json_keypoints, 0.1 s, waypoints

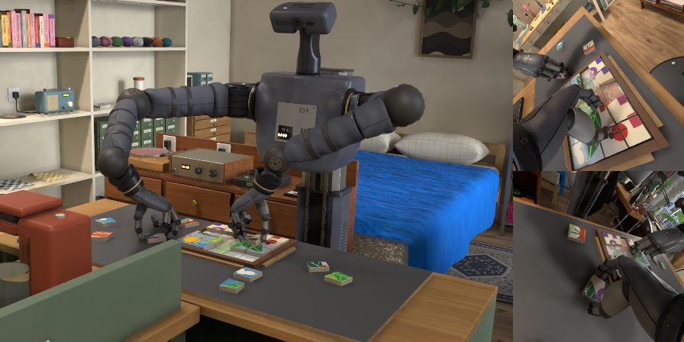R 509 -195 25, 0 0 -100, -75 66 0, 56, tips 15 11 124, 24 82 125, 6 83 125, -10 40 66, -22 39 60. L 417 43 40, 0 17 -99, 0 99 17, 42, tips 16 -19 124, 24 -76 125, 6 -76 125, -10 -43 56, -22 -42 51. Base. Camera 1718 781 540, -85 -48 -22, -50 87 3
{"right": {"points": [509.5, -194.5, 144.9, 537.4, -219.7, 24.8, 480.6, -169.3, 25.1], "thumb": [14.9, 11.4, 124.2], "index": [23.6, 82.1, 125.3], "middle": [6.0, 82.6, 125.3], "ring": [-9.9, 40.1, 66.4], "little": [-21.6, 38.9, 59.9]}, "left": {"points": [417.2, 22.6, 158.5, 416.7, 73.4, 45.5, 417.0, 12.7, 35.0], "thumb": [15.7, -19.4, 124.2], "index": [23.8, -76.2, 125.2], "middle": [5.8, -75.8, 125.0], "ring": [-10.2, -42.8, 55.6], "little": [-21.9, -41.9, 50.8]}, "base": [0.0, 0.0, 0.000]}

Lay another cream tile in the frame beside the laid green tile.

{"right": {"points": [509.2, -194.1, 145.4, 532.5, -214.9, 25.4, 485.6, -173.7, 25.4], "thumb": [14.9, 19.4, 124.2], "index": [23.7, 73.9, 125.4], "middle": [6.0, 74.7, 125.3], "ring": [-9.9, 40.1, 65.4], "little": [-21.3, 39.7, 58.7]}, "left": {"points": [416.5, 22.0, 157.6, 416.2, 75.8, 45.4, 417.3, 10.6, 33.7], "thumb": [15.7, -17.4, 124.2], "index": [23.9, -79.4, 125.3], "middle": [5.9, -79.1, 125.1], "ring": [-10.5, -42.3, 56.0], "little": [-21.6, -41.8, 50.9]}}
